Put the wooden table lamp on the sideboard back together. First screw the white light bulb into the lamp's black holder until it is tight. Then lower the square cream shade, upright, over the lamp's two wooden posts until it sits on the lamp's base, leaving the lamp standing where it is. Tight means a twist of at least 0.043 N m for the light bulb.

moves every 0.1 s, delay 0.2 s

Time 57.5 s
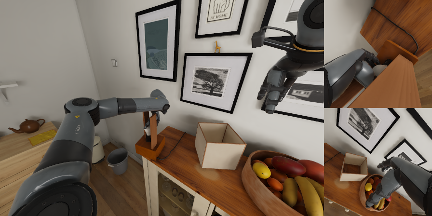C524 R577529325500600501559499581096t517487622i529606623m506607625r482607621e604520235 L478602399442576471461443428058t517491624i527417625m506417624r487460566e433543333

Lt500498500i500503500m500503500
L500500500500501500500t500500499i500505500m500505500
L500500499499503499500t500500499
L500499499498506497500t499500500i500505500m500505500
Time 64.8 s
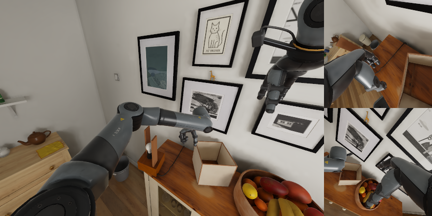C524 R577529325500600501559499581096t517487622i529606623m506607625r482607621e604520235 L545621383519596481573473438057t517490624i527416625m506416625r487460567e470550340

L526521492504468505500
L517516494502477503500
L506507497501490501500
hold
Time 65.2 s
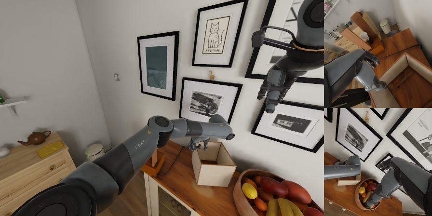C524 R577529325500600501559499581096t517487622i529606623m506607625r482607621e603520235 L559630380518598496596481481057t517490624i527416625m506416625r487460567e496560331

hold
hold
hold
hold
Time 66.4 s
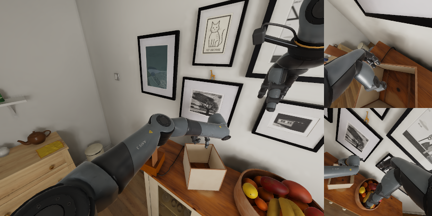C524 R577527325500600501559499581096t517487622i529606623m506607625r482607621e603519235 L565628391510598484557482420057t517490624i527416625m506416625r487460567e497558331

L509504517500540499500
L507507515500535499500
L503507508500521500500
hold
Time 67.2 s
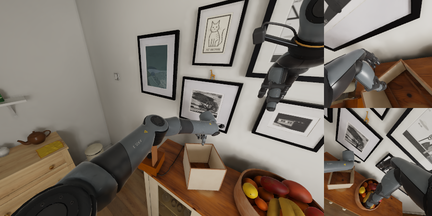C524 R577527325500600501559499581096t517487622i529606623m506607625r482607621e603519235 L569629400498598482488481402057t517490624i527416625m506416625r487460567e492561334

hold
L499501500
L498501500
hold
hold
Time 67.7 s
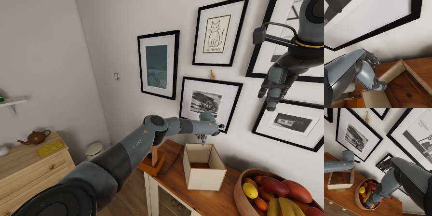C524 R577527325500600501559499581096t517487622i529606623m506607625r482607621e603519235 L569629400498598482489481402057t517490624i527416625m506416625r487460567e492561334

hold
L494499496
L489498493500501500500
L490498496
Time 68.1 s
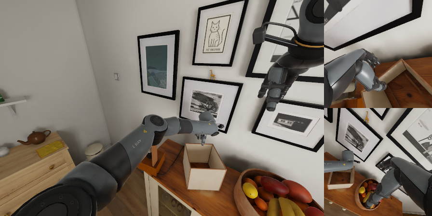C524 R577527325500600501559499581096t517487622i529606623m506607625r482607621e603519235 L568629400498598482489481402057t517490624i527416625m506416625r487460567e491561334

L496499498500500500500
hold
L501500500
hold
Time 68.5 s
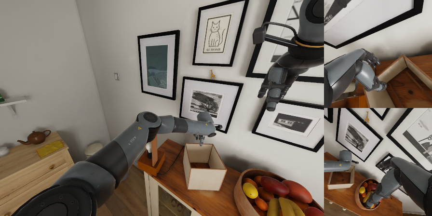C524 R577527325500600501559499581096t517487622i529606623m506607625r482607621e603519235 L565629398498598482488482402057t517490624i527416625m506416625r487460567e486559336

hold
L500500500
hold
hold
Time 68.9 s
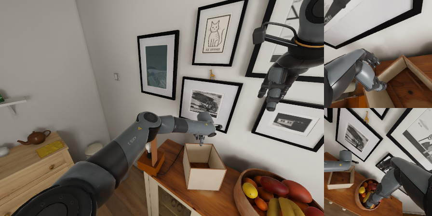C524 R577527325500600501559499581096t517487622i529606623m506607625r482607621e603519235 L565629398498598482488482402057t517490624i527416625m506416625r487460567e485559336

hold
hold
L500509501t500495500i500505500m500506500
L499518501t500489500i499511500m500511500
L499520500t500488500i499512500m500512500
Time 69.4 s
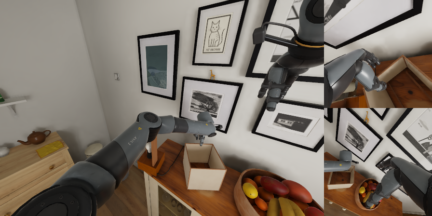C524 R577527325500600501559499581096t517487622i529606623m506607625r482607621e603519235 L565629398498598482488482402057t517490624i527416625m506416625r487460567e486559336

L499517501t500489500i499512500m500512500
L499515501t500490500i499506500m500505500
L500512499t500498500i499506500m500505500
L500508499t500497500m500503500
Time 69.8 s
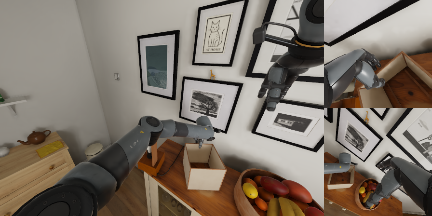C524 R577527325500600501559499581096t517487622i529606623m506607625r482607621e603519235 L565637399498598482488482402033t517479624i526429625m506429625r487460567e487563335

Lt500499499
Lt501493499i500504499m500503499r500500498
Lt500500499i500501500m500501500r500500499
Lt500497499i500502499m500502499
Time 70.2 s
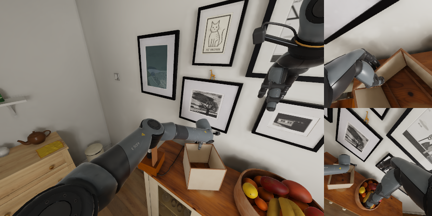C524 R577527325500600501559499581096t517487622i529606623m506607625r482607621e603519235 L565641399498598482488482402023t517474624i525434625m506434625r487460567e488566335

Lt499501500i500498500m500499500r500500501
Lt500498501i500504500m500504500
hold
Lt500497500m500504500
Lt500496500i500505500m500505500
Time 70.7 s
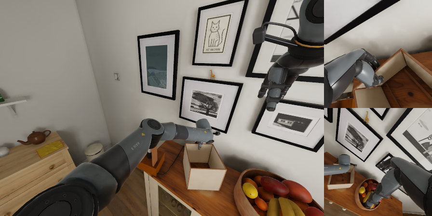C524 R577527325500600501559499581096t517487622i529606623m506607625r482607621e603519235 L565640399498598482488482402017t517471623i525437625m506437624r487460567e488566335

Lt500496500i500505500
Li500500499m500504500
Lt500496500i500498500m500505500
Lt500496500m500505500
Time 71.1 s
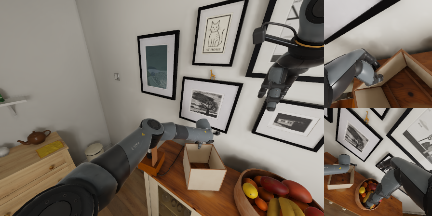C524 R577527325500600501559499581096t517487622i529606623m506607625r482607621e603519235 L565640399498598482488482402008t517467623i524442625m506442624r487460567e488566335

Lt500496500m500505500
Lt500496500m500499500
Lt500496500
Lt500494498i500504499m500504498
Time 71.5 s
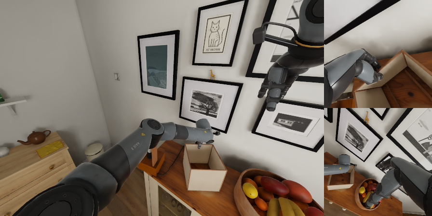C524 R577527325500600501559499581096t517487622i529606623m506607625r482607621e603519235 L565640399498598482488482402003t517462624i525439625m506446625r487460567e488566335

Lt502481492i499511496m500512495r500500498
Lt504470484i499517493m500518491r500500497
L498492501t505467482i499516493m500519489
L494478502t505468482m500519489r500500497
L487465503r500500497e483476508
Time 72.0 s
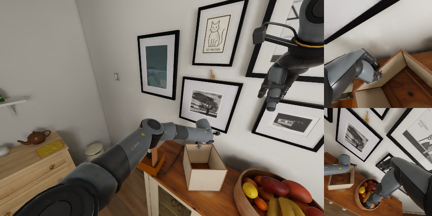C524 R577527325500600501559499581096t517487622i529606623m506607625r482607621e603519235 L565641398498598482488482402000t517458622i524444623m506447625r487460565e488566335

L479457504
L475453505r500500497
L473451506
L472450507
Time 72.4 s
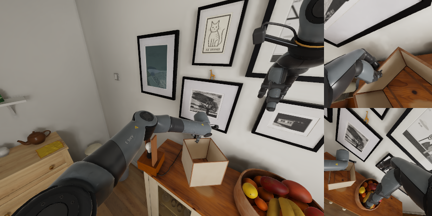C524 R577527325500600501559499581096t517487622i529606623m506607625r482607621e603519235 L559627400498598483488483402000t517458622i524444623m506448624r487460562e480557338

L473450508r500499498e475475499
L475450507499501501500e479476497
L478449506499503501500e483478496
L481448505499505500500r500499498
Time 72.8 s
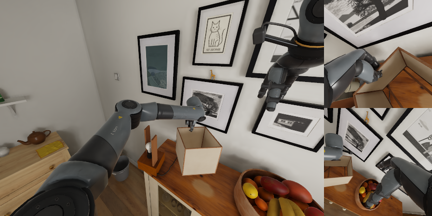C524 R577527325500600501559499581096t517487622i529606623m506607625r482607621e603519235 L548606403498599483488483402000t517458622i524444623m506448624r487459559e467546339

L484447504499506500500
L485447504499507500500
L485448505499508501500
L481455506499509501500
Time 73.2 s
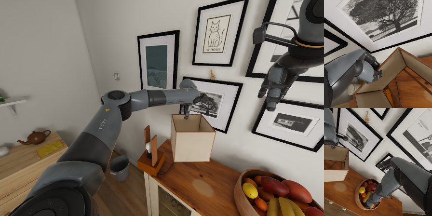C524 R577527325500600501559499581096t517487622i529606623m506607625r482607621e603519235 L539583405497598483481483403000t517458622i524444623m506448624r487458557e461537338

L473466507499508500500e488488495
L464479509499507500500
L459489510499506500500
L457497511499505500500
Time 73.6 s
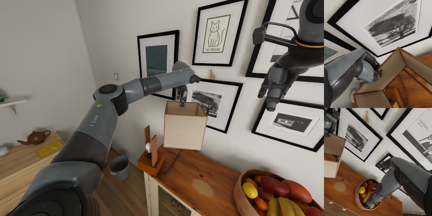C524 R577527325500600501559499581096t517487622i529606623m506607625r482607621e603519235 L530564408494598483469482407000t517458622i524444623m506448624r487458556e457532336

L457499511500505500500
L459500510499505500500
L460500510499505500500
L461499509499505500500e484500495
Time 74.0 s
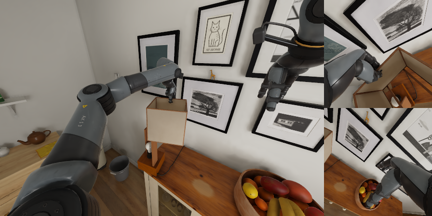C524 R577527325500600501559499581096t517487622i529606623m506607625r482607621e603519235 L511561413493598484461482410000t517458622i524444623m506448624r487458556e446532334

L463499508499505501500e487500495
L471498506e491500496
L483500504499502500500t504470483i499516493m500518489r500499500
L493499502
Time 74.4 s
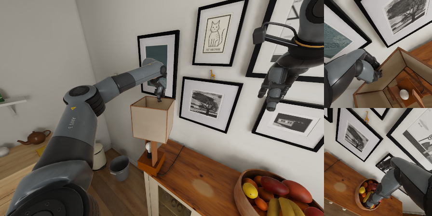C524 R577527325500600501559499581096t517487622i529606623m506607625r482607621e603519235 L494561417492598484454482413000t517458622i524444623m506448624r487458556e438533332

hold
hold
hold
hold
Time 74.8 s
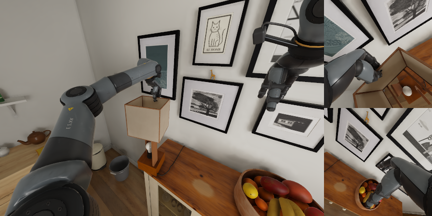C524 R577527325500600501559499581096t517487622i529606623m506607625r482607621e603519235 L489561418492598483452481414000t517458622i524444623m506448624r486457556e437533331

hold
hold
L499499499
hold
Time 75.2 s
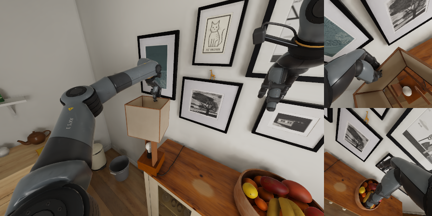C524 R577527325500600501559499581096t517487622i529606623m506607625r482607621e603519235 L489561419491598483453481414000t517458622i524444623m506448624r486457556e437533332

hold
hold
L500499499502504499500
L500500500504508498500
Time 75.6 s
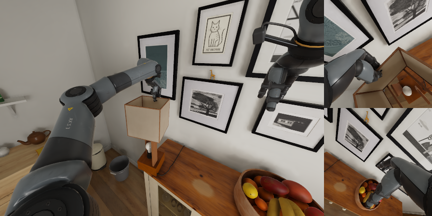C524 R577527325500600501559499581096t517487622i529606623m506607625r482607621e603519235 L489561418491598483453481414000t517458622i524444623m506448624r486457556e437533331

L499505500503508498500
L499511500502506498500
L500521500501504499500
L500530500
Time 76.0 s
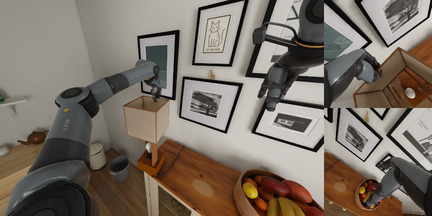C524 R577527325500600501559499581096t517487622i529606623m506607625r482607621e603519236 L489563419492599489444487418000t517458622i524444623m506448624r486457556e434534331

L500540500499500500500
L500548500
L500552499e493510499
L499552499t504470484m500519488e495508499
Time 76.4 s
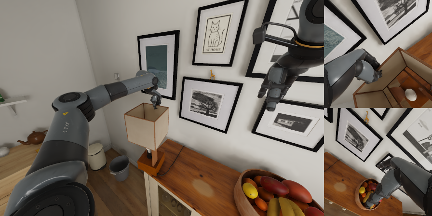C524 R577527325500600501559499581096t517487622i529606623m506607625r482607621e603519235 L489578419493599490442487420000t517458622i524444623m506448624r486457556e430538330

L499551499
L500551499
L501549499
L500544499
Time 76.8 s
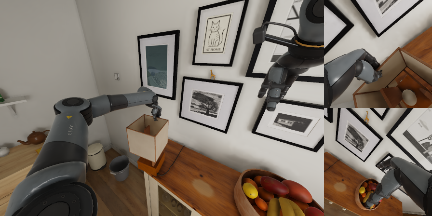C524 R577527325500600501559499581096t517487622i529606623m506607625r482607621e603519235 L489601419493599490442487420000t517458622i524444623m506448624r486457556e428542330

L500530499
L500517499
L500511499
L500509498
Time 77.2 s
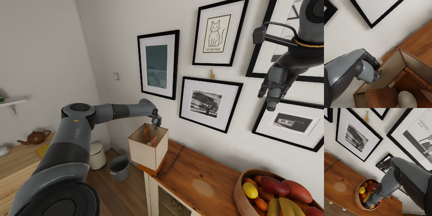C524 R577527325500600501559499581096t517487622i529606623m506607625r482607621e603519235 L489617419493599490442487420000t517458622i524444623m506448624r486457556e429548332

L500506499
hold
hold
L500500500500500500500t503477489i499512495m500514492
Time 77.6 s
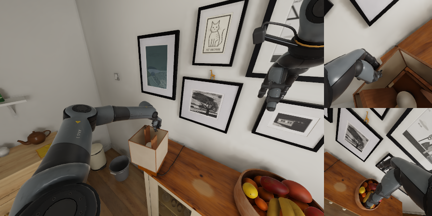C524 R577527325500600501559499581096t517487622i529606623m506607625r482607621e603519236 L489621419493599490442488420000t517458622i524444623m506448624r486457556e429549332

Lt501492497i500504498m500505497
Lt500501500i500499500m500499500
Lt500501500
Lt500501500i500498500m500498500
L500501500t500501500i500497500m500498500
Lt500505500i501493501m500492500r500501502
L500500500t500511500i501491501m500489500r500501505
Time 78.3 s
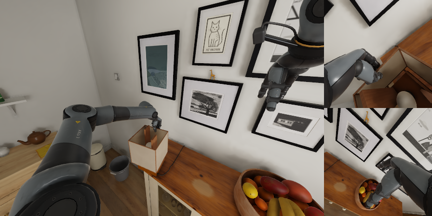C524 R577527325500600501559499581096t517487622i529606623m506607625r482607621e603519236 L489621419493599490442488419000t517461623i524443623m506447624r486457556e429549332

Lt500511500r500501505
Lt500506500i500498500r500501505
L500497500r500501505
L500488500r500501504
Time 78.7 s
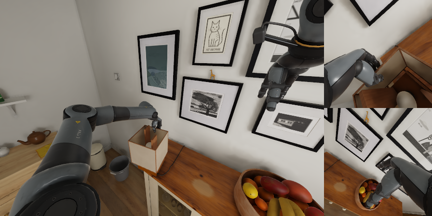C524 R577527325500600501559499581096t517487622i529606623m506607625r482607621e603519235 L489621419493599490442488420018t517470623i525434624m506437624r487458560e429549332

L500477500r500501503e498490497
L500466499e498487497
L499459500e497487495
L494457502
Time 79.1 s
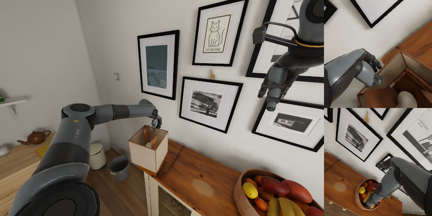C524 R577527325500600501559499581096t517487622i529606623m506607625r482607621e603519235 L489616419493599490442488420020t517472623i525435624m506435624r487459566e429547332

L486460506
L473471512
L463482516
L459486518
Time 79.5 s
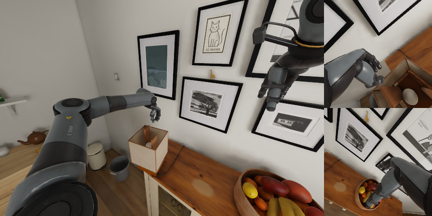C524 R577527325500600501559499581096t517487622i529606623m506607625r482607621e603519236 L485598420493599490442488419020t517472623i525435624m506435624r487460566e427542330

L459487518
L460487517
L463487515
L478491509
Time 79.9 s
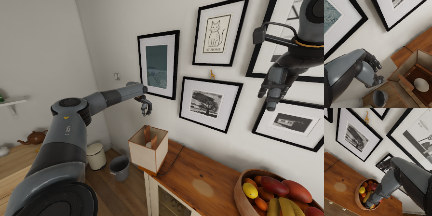C524 R577527325500600501559499581096t517487622i529606623m506607625r482607621e603519235 L468591428493599490442488420020t517472623i525435624m506435624r487460566e427542330

L493497503
hold
hold
hold
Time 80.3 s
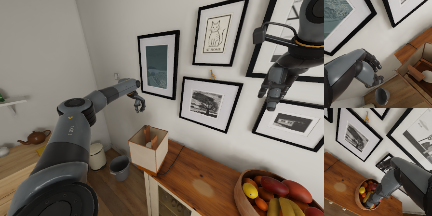C524 R577527325500600501559499581096t517487622i529606623m506607625r482607621e603519235 L458587432493599490442488420020t517472623i525435624m506435624r487460566e430543331

hold
L501500500
hold
hold
hold
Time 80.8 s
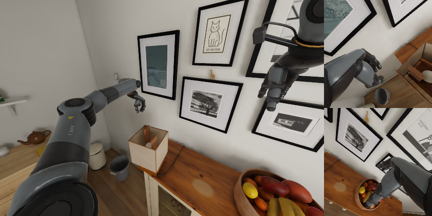C524 R577527325500600501559499581096t517487622i529606623m506607625r482607621e603519235 L458587432493599490442488420020t517472623i525435624m506435624r487460566e430543332

hold
hold
hold
hold
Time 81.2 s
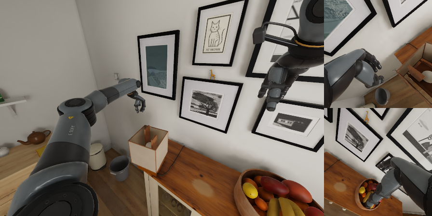C524 R577527325500600501559499581096t517487622i529606623m506607625r482607621e603519235 L458587432493599490442488419020t517472623i525435624m506435624r487460566e430543332

hold
hold
hold
hold
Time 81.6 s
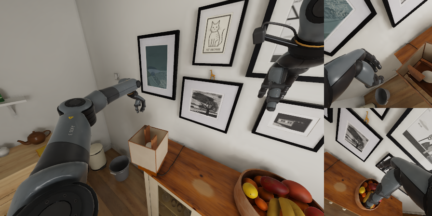C524 R577527325500600501559499581096t517487622i529606623m506607625r482607621e603519235 L458587432493599490442488419020t517472623i525435624m506435624r487460566e430543332

done
